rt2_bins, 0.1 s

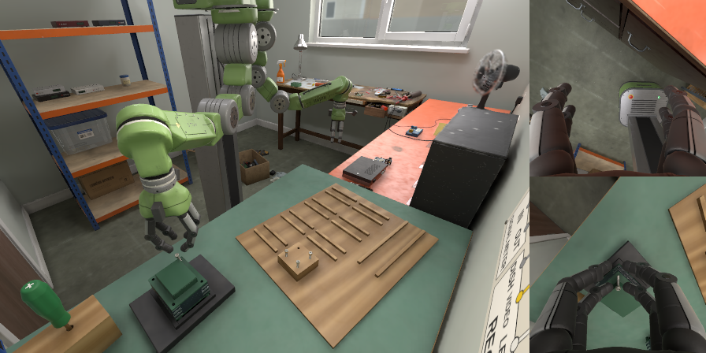R 72 -703 975, 0 1 -100, 96 28 0, 14, tips 19 -15 146, 18 14 146, -18 15 147, -18 -15 147. L 449 251 846, 0 0 -100, 0 -100 0, 126, tips 18 74 147, 18 -74 147, -18 -74 147, -18 74 147. Base. Camera 349 -1036 1378, -19 82 -54, 98 21 -3

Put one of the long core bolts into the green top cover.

0 128 128 128 128 128 128 227 128 128 128 128 128 128 128 128 128 128 128 128 128 128 128 128 128 128 0 128 128 128 128 128 128 128 128 128 128 128 128 128 128 128
